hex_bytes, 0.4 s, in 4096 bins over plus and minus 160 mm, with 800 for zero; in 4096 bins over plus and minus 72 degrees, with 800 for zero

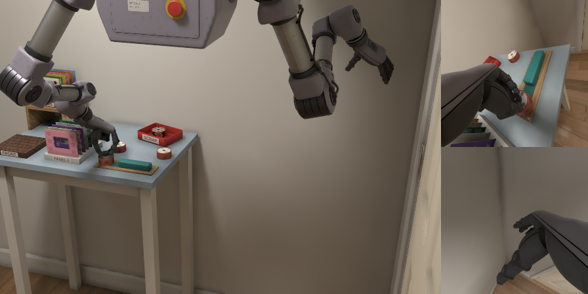R 463 476 1685, -1 88 48, 98 10 -17, 96, tips 15 -12 123, 26 105 124, 5 106 125, -16 106 122, -40 102 103. L -382 769 1703, -1 100 0, -85 -1 -52, 18, tips 15 -31 124, 22 -64 125, 5 -65 124, -12 -43 56, -28 -40 51. Base. Camera 816, 0 40 92, 100 -1 0

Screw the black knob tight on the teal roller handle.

8008008008008008000008008008008008008008008008008008008008008008007FB7FF7FC8067FE963F76800800800800800800800800800800800800800800800800800800
